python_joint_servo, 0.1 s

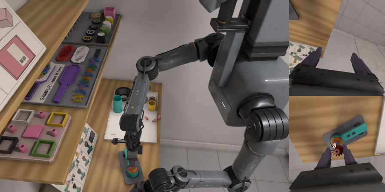R joints 76 0 -106 71 -70 -9 -10, 455 35 126, 0 0 -100, -14 -99 0, 39. L joints -5 0 5 120 9 -86 -13, 478 301 204, 47 6 -88, -2 100 6, 94. Torso joints 724. Base. Camera 515 698 1175, -11 -73 -67, -99 12 4
right.servo_j([1.318, -0.004, -1.858, 1.238, -1.222, -0.152, -0.175])
right.gripper.move(0.039)
left.servo_j([-0.090, 0.007, 0.079, 2.087, 0.159, -1.499, -0.235])
left.gripper.move(0.094)
torso.move(0.724)
base.move(0.000, 0.000, 0.000)

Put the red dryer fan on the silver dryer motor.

right.servo_j([1.308, -0.012, -1.865, 1.218, -1.211, -0.152, -0.186])
right.gripper.move(0.029)
